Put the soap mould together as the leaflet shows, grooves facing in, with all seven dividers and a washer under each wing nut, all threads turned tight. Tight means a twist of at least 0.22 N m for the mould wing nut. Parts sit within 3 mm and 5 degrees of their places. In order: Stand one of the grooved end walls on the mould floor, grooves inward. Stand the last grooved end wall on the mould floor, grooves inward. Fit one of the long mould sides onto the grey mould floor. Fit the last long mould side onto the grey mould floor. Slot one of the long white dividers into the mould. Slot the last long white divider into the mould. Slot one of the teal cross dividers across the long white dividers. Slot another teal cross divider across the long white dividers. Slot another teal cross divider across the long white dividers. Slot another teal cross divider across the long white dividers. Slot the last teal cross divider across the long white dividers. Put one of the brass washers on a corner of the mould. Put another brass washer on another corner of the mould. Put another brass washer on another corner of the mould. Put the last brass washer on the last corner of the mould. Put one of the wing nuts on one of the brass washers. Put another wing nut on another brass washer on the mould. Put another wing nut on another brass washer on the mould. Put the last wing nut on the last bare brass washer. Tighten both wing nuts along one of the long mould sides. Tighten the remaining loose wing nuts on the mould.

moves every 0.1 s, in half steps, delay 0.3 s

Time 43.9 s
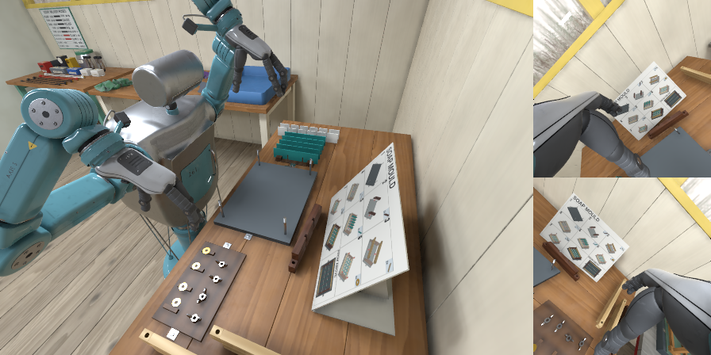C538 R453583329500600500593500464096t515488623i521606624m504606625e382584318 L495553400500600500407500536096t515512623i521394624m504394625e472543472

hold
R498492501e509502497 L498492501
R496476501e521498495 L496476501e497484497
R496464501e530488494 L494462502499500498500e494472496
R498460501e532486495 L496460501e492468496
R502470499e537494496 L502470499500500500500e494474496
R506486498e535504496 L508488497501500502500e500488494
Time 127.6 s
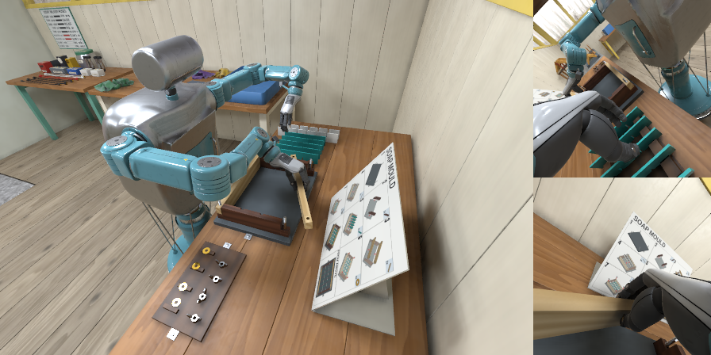C538 R524645415529595492578471444008t496537621i523552625m503568629e462593366 L519634507499600505542496591045t515483625i521424625m504423625e482593573

hold
hold
hold
R499486498
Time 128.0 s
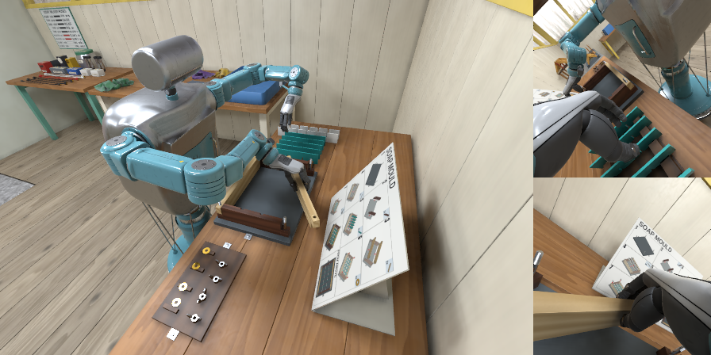C538 R524645415530595494582471451008t496537621i523552625m503568629e461593364 L519634507499600505542496591045t515483625i521424625m504423625e482593573

R497474497
R497458497
R496448501e497470499
R500442504500502500500e500466504
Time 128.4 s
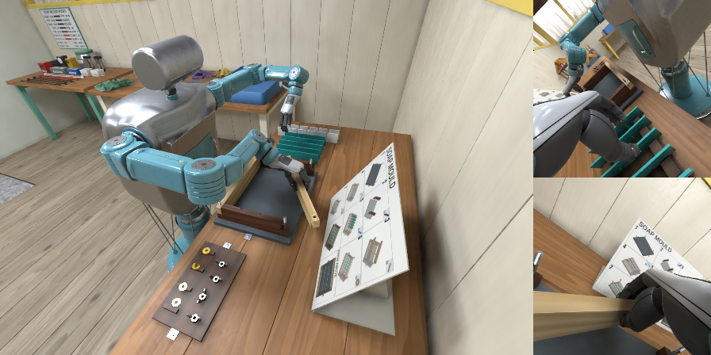C538 R524644415530595494582471451008t496537621i523552625m503568629e461592363 L519634507499600505542496591045t515483625i521424625m504423625e482593573

R500446504500508500500e502468512
R501464504501516502500e508480522
R503484503501524504500e515490533
R503496503500528504500
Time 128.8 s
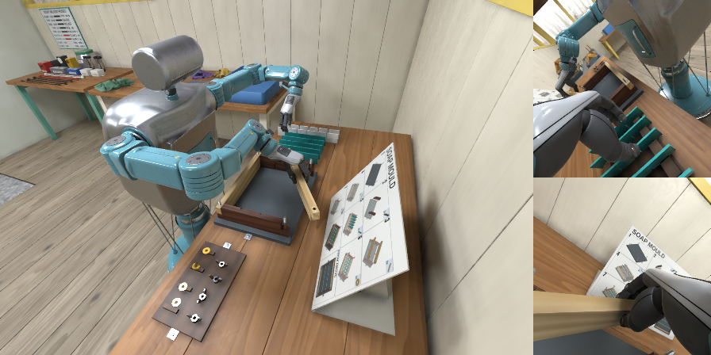C538 R523633415530595494581471450008t496537621i523552625m503568629e460586364 L519634507499600505542496591045t515483625i521424625m504423625e482593573

R504498500500530504500
R504500500501530504500
R504500500501528504500e514494537
R504500500501528502500
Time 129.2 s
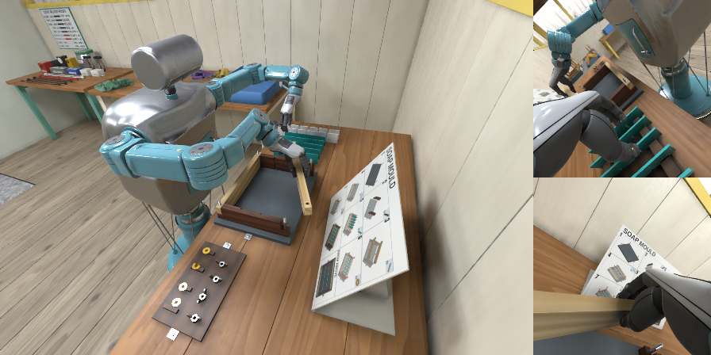C538 R524630415526596490572474436008t496537621i523552625m503568629e464585371 L519634507499600505542496591045t515483625i521424625m504423625e482593573

R504498500499528503500
R503502503500528504500
R505508502501526504500
R504518500501518502500
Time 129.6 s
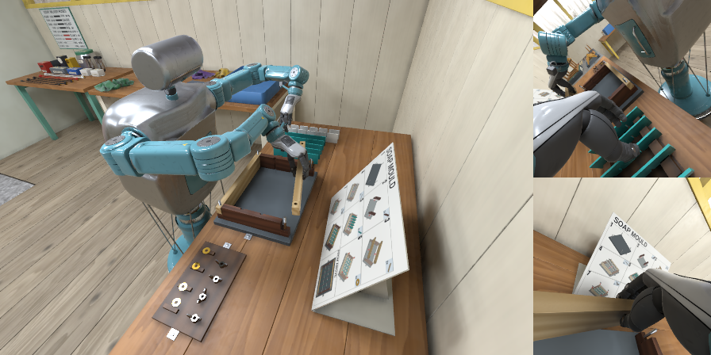C538 R525630415521597486558476422008t496537621i523552625m503568629e466585378 L519634507499600505542496591045t515483625i521424625m504423625e482593573

R504526499
R501520497
R500506500500500500500
hold
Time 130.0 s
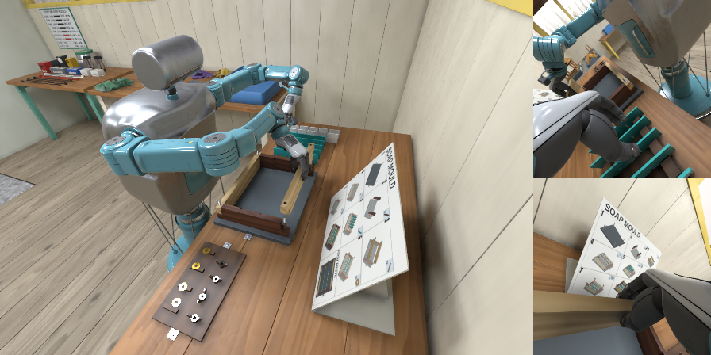C538 R525633415517597483546477414008t496537621i523552625m503568629e468588383 L519634507499600505542496591045t515483625i521424625m504423625e482593573

hold
hold
R500508500e501498502
R498516501500502500500e502504506
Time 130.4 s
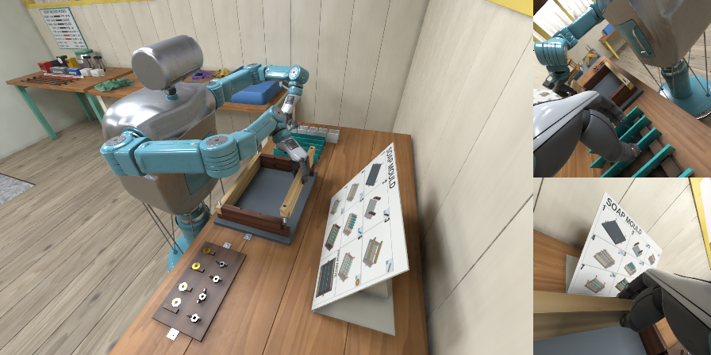C538 R526635415517597483546477414008t496537621i523552625m503568629e468589383 L519634507499600505542496591045t515483625i521424625m504423625e482593573

R498518501e501506504
R496512501
R498506501
R498502501
hold
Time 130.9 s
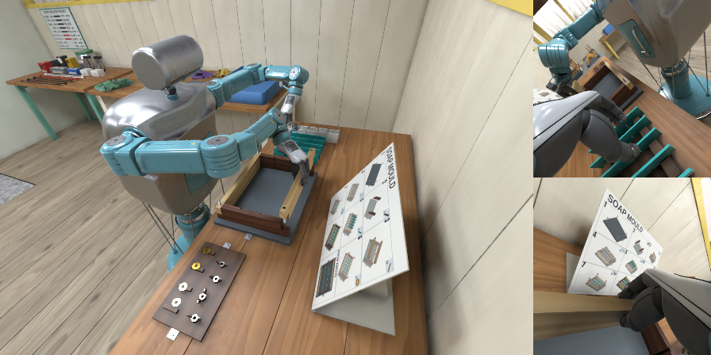C538 R525638415517597483545477414008t496537621i523552625m503568629e468589384 L519634507499600505542496591045t515483625i521424625m504423625e482593573

hold
hold
R500504500
R500508500
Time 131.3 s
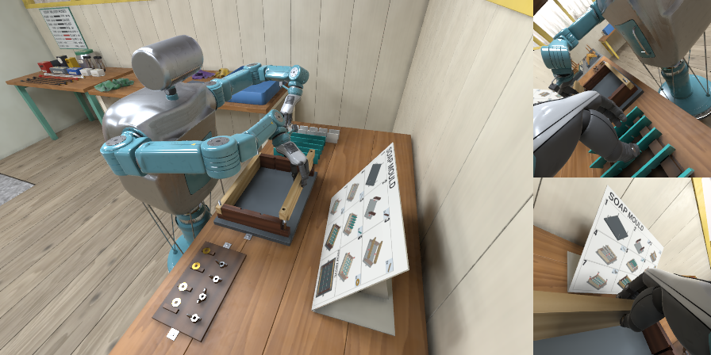C538 R525639415516597483545477414008t496537621i523552625m503568629e468590384 L519634507499600505542496591045t515483625i521424625m504423625e482593573

R500512500498498501500
R500512500
R500508500500500500500
hold
hold
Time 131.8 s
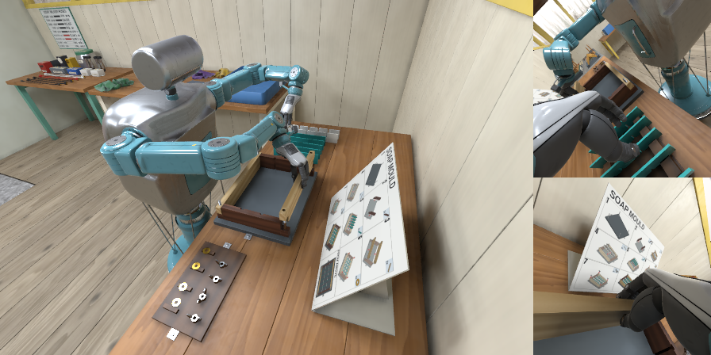C538 R525641415516597483546477414008t496537621i523552625m503568629e468591384 L519634507499600505542496591045t515483625i521424625m504423625e482593573

hold
hold
R502508499
R504518499
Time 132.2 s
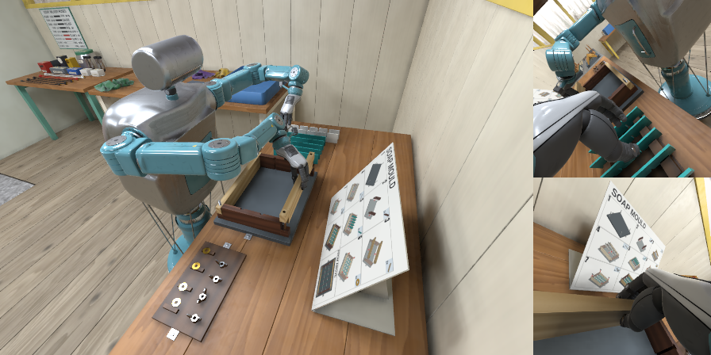C538 R525642415516597483545477414008t496537621i523552625m503568629e468591384 L519634507499600505542496591045t515483625i521424625m504423625e482593573

R502518499
R502510499
R503506501
R503506501
R501504497
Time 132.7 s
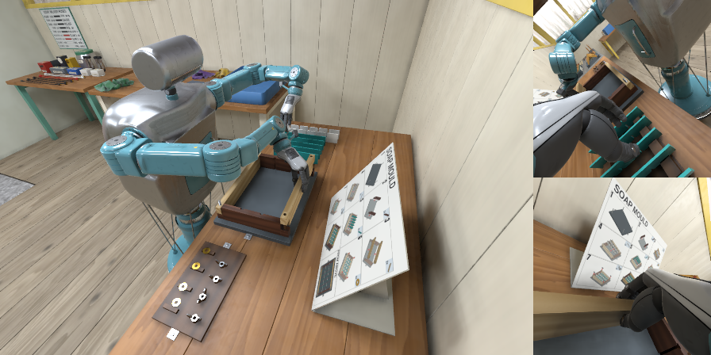C538 R526645415516597483545477414008t496537621i523552625m503568629e468593384 L519634507499600505542496591045t515483625i521424625m504423625e482593573

R500502496
R499502498
hold
R498504501
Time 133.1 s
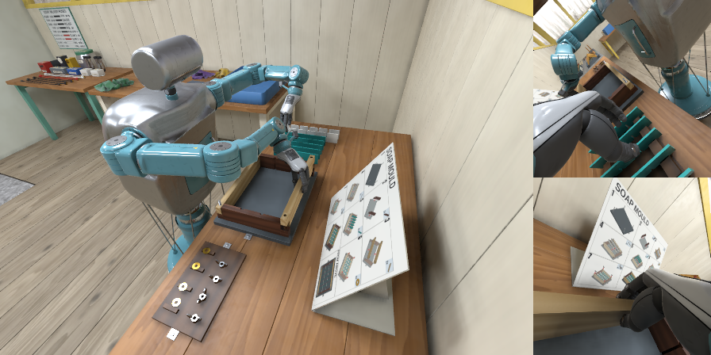C538 R526646415516597483545477414008t496537621i523552625m503568629e468594384 L519634507499600505542496591045t515483625i521424625m504423625e482593573

R496504501
hold
R498500501
R498498501
R500500500
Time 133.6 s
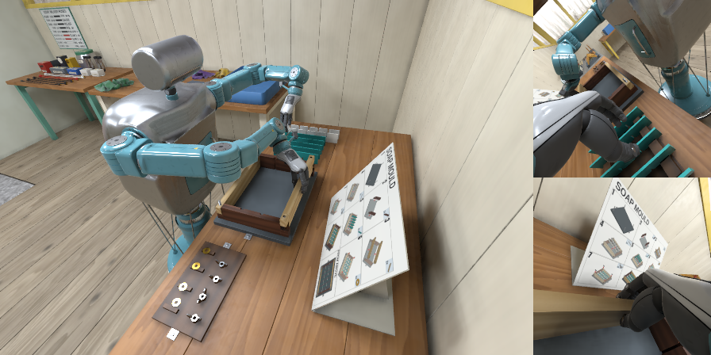C538 R525646415516597483545477414008t496537621i523552625m503568629e468594384 L519634507499600505542496591045t515483625i521424625m504423625e482593573

hold
hold
hold
hold
hold
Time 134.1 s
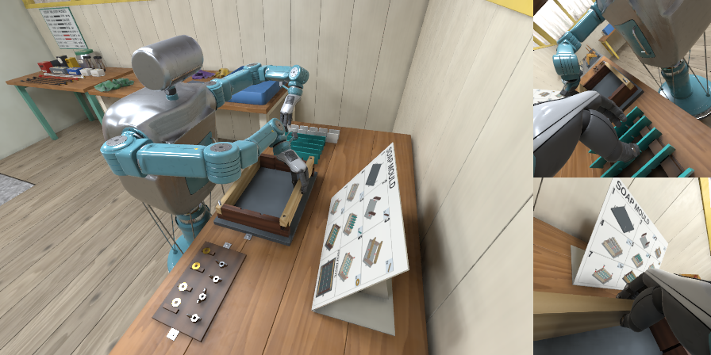C538 R525647415516597483545477414008t496537621i523552625m503568629e468594384 L519634507499600505542496591045t515483625i521424625m504423625e482593573

R500508500
R500518500
R500522500e497526499
R500520500e497528499
R499518498
R500514500
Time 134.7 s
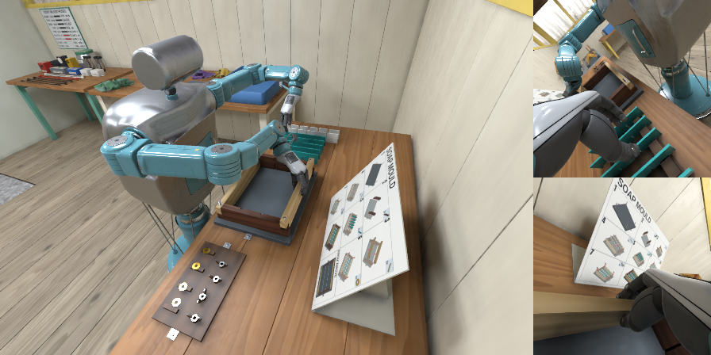C538 R525650415516597483545477414008t496537621i523552625m503568629e468597384 L519634507499600505542496591045t515483625i521424625m504423625e482593573

R500506500
hold
hold
hold
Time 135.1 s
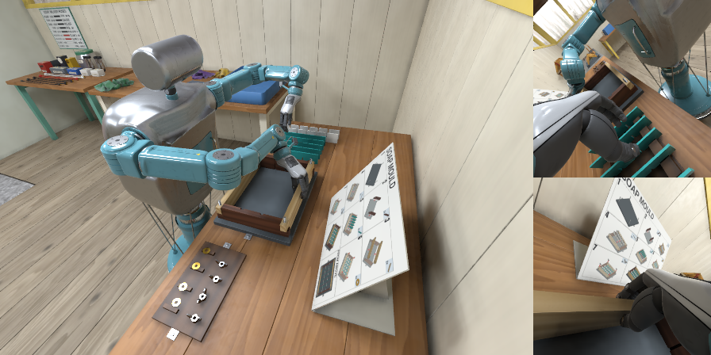C538 R525652415516597483545477414008t496537621i523552625m503568629e468600384 L519634507499600505542496591045t515483625i521424625m504423625e482593573

hold
R500502500t510516496i499493497m500489496
Rt499500500i500499500m500499500
Rt500499500i500501500m500501500
Rt501499500i500502500m500501500
Rt502498500i500502500m500502500
Rt501498500i500503500m500502499
Rt509491502i500511500m501505498
Rt512485502i499516500m501509496
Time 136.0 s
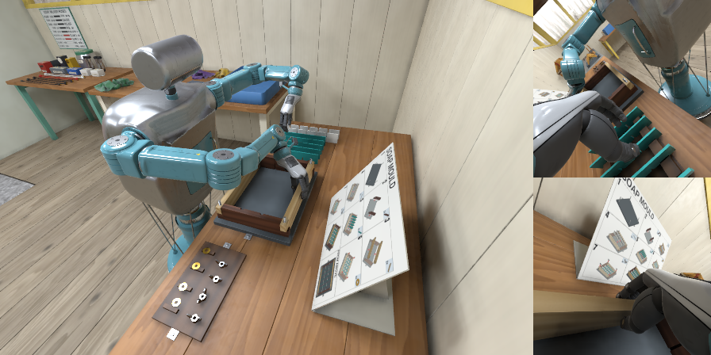C538 R525653415516597483545477414014t495534621i523555625m503571629e468600384 L519634507499600505542496591045t515483625i521424625m504423625e482593573

Rt515483502i499519500m501511497
Rt511485501i498516500m501509498
Rt507491501m500503500
Ri499505500m500499500
Rt502499500
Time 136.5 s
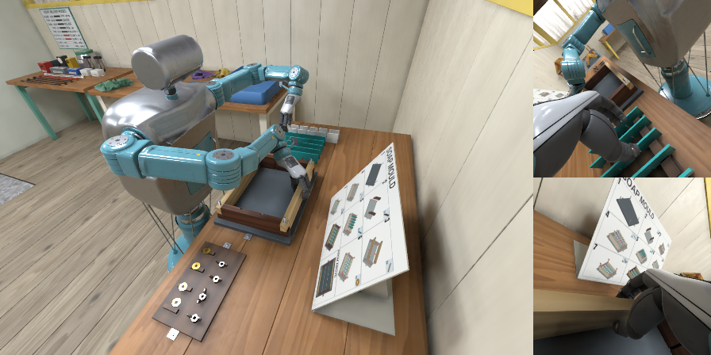C538 R525653415516597483545477414042t509519624i522573625m504581625e468600384 L519634507499600505542496591045t515483625i521424625m504423625e482593573

Rm500498500
R500500500500494500500
R498498501500486500500
R497498499500480500500e494502472
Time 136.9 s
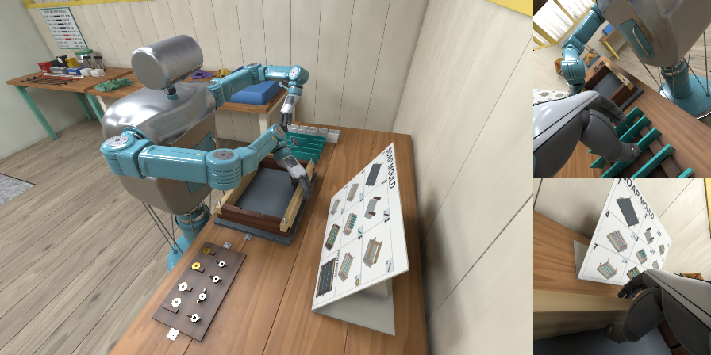C538 R525653415516597483545477414052t514513624i521580625m504581625e468600384 L519634507499600505542496591045t515483625i521424625m504423625e482593573

R499498498500476500500
R499500498500474500500
R500498500500474500500
R498498501500476500500
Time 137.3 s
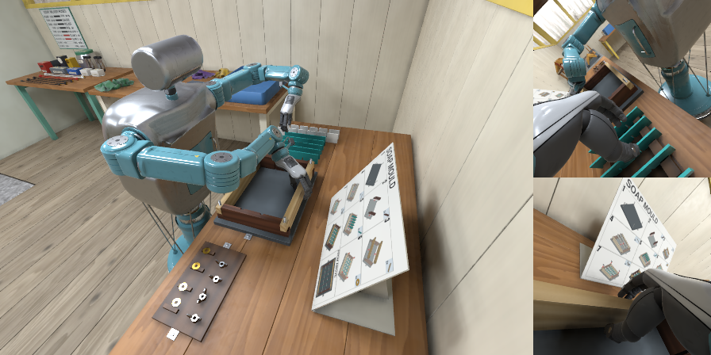C538 R525653415518597485556477420052t514513624i521580625m504580625e467600380 L519634507499600505542496591045t515483625i521424625m504423625e482593573

R497498499500476500500
R497498499500476500500
R499498498500476500500
R500498500500476500500
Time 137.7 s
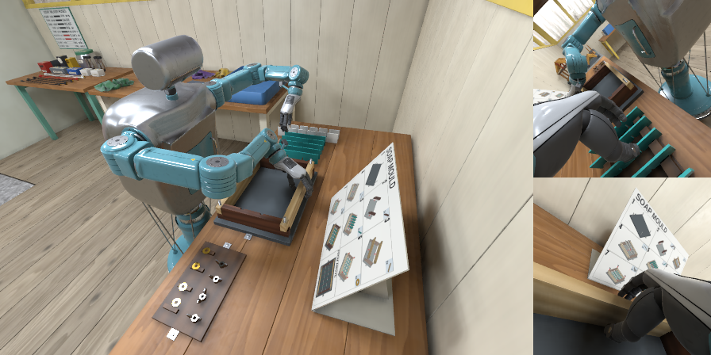C538 R525652415521597488569477432052t514513624i521580625m504580625e465599374 L519634507499600505542496591045t515483625i521424625m504423625e482593573

R500498500500476500500
R497498499500482500500
R497498499500490500500
R500500500
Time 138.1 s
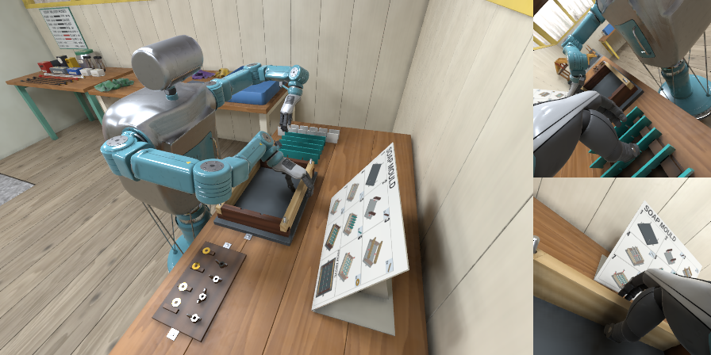C538 R525652415523597492580477445052t514513624i521580625m504580625e463598368 L519634507499600505542496591045t515483625i521424625m504423625e482593573

hold
hold
R500482500 L512500510498500501500t500497500i500502501m500503500
R500460500 L529500525t500491500i500508501m500509500
R496432495501498502500 L549500546494498500500t500496500i500502500m500502500
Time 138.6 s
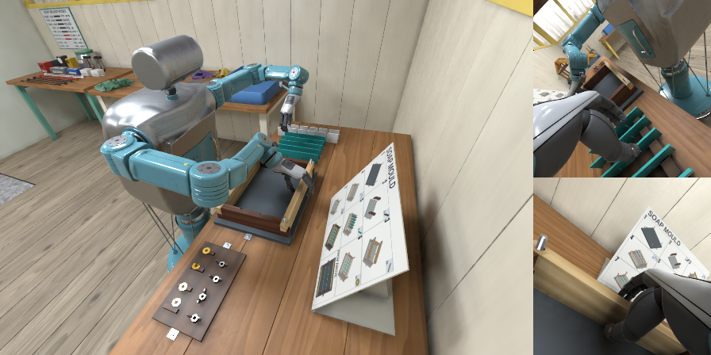C538 R525652415523597493583477449052t514513624i521580625m504580625e462597366 L519634507499600505542496591045t515483625i521424625m504423625e482593573

R485418484501496502500 L565500559492496501500t501482496i500511497m500506498
R463424458500488504500 L578498571492496501500t500497500i500506500m500504500
R440444433498480507500 L586498576492496501500t500497500i500504500e531498475
R425466413499474509500 L590502580492496501500t499504501i500499501m500501501e542498465
